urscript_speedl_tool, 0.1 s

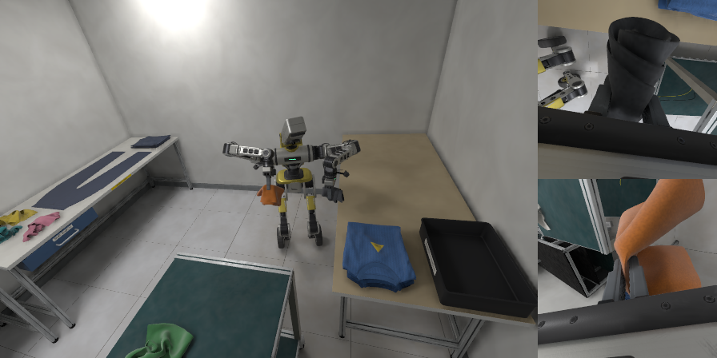R -110 847 1227, -8 79 -61, 11 61 78, 8. L 242 896 1169, -1 100 -5, -37 -5 -93, 35. Base. Camera 1913, -7 54 84, 99 13 0

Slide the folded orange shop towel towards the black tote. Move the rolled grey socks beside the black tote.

speedl(in_tool([0.000, 0.000, 0.000, 0.00, 0.00, 0.00]), a=5) # right
rq_move(242) # right
speedl(in_tool([0.000, 0.000, 0.000, 0.00, 0.00, 0.00]), a=5) # left
rq_move(174) # left
set_base([0.007, 0.000, 0.00])
